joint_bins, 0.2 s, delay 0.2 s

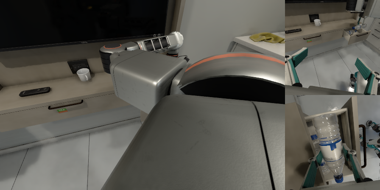R joints 103 9 94 108 54 110 162, 319 -671 766, -7 8 -99, -71 70 10, 61. L joints 60 49 -30 144 -119 75 -24, 461 71 973, 27 -84 -47, -96 -24 -13, 144. Torso joints 160. Camera 178 -72 1243, 35 -63 -69, -88 -48 0

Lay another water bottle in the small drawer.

112 126 138 123 148 123 134 90 128 128 128 128 128 128 128 255 128
